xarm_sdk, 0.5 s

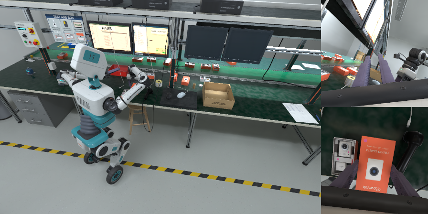R 485 -37 873, 16 9 -98, 48 -88 -1, 82. L 491 200 1013, 66 -66 36, -73 -45 51, 22. Base. Camera -549 -1086 1838, 63 44 -64, 59 -81 3
right.set_servo_cartesian([485.5, -37.4, 873.2, -179.7, -10.3, 28.3])
right.set_gripper_position(546)
left.set_servo_cartesian([491.1, 200.0, 1013.1, 55.2, -51.3, 73.4])
left.set_gripper_position(147)
base.move(0.0, 0.0, 0.0)

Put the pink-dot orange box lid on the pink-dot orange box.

right.set_servo_cartesian([439.9, 40.9, 850.0, -176.9, -11.8, 28.4])
right.set_gripper_position(515)
left.set_servo_cartesian([490.8, 199.8, 1013.0, 55.2, -51.3, 73.4])
